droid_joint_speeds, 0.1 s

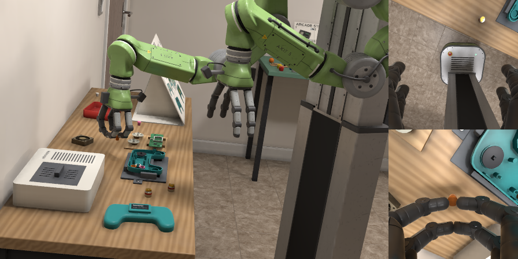R joints 6 -10 44 69 140 121 28, 498 -233 864, 8 2 -100, -27 96 -1, 8, tips 18 -12 130, 18 12 130, -18 6 130, -18 -6 130. L joints -24 -65 91 91 112 157 -134, 302 100 1015, 0 0 -100, 0 -100 0, 126, tips 18 74 147, 18 -74 147, -18 -74 147, -18 74 147. Torso joints 786. Base. Camera 902 1205 1380, -40 -87 -30, -92 38 11

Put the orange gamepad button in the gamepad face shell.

[-0.55, -0.02, -0.17, 0.27, -0.35, 0.13, 2.05, 1.00, 0.000, 0.000, 0.000, 0.000, 0.000, 0.000, 0.000, 0.000, 0.000, 0.000, 0.000, 0.000, 0.00, -0.01, 0.00, 0.02, 0.00, 0.00, 0.00, 0.00, 0.000, 0.000, 0.000, 0.000, 0.000, 0.000, 0.000, 0.000, 0.000, 0.000, 0.000, 0.000, 0.000, 0.000, 0.000, 0.00]
